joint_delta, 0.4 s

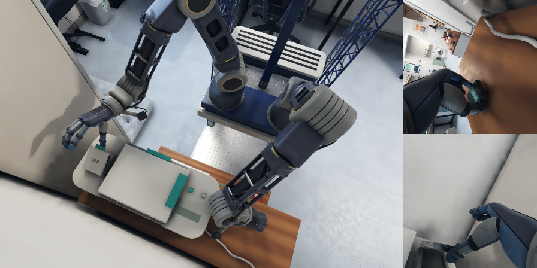R joints 60 17 19 129 145 61 -149, 670 -397 213, 85 0 -53, 50 -34 80, 81, tips 12 -11 103, 18 89 104, 3 90 105, -11 90 102. L joints 1 37 21 100 -45 77 126, 645 121 15, -24 1 -97, -3 -100 0, 24, tips 13 -14 105, 12 -64 106, 5 -37 63, -9 -34 55. Torso joints 703. Camera 773 -25 838, -38 -14 -91, -39 92 2

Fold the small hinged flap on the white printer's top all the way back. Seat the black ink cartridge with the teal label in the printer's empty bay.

R472486508434514425530500t500501500 L501490501499505508492484t501485497i502515497m500500497r500500498
